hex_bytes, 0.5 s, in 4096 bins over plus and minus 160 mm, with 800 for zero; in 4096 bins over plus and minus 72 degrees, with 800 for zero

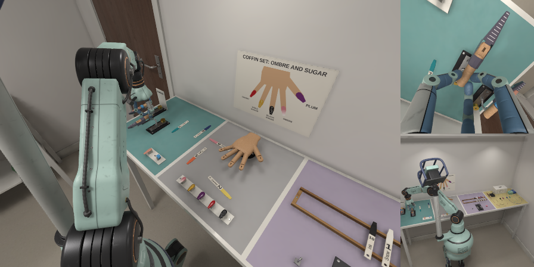R -288 499 728, 5 100 -5, -72 7 69, 16, tips 0 -20 147, 10 9 144, -11 10 144. Base. Camera 1449, -4 66 75, 100 6 0

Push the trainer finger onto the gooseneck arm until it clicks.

7F77F9848800800800FFB800800800800800800800800800800800800
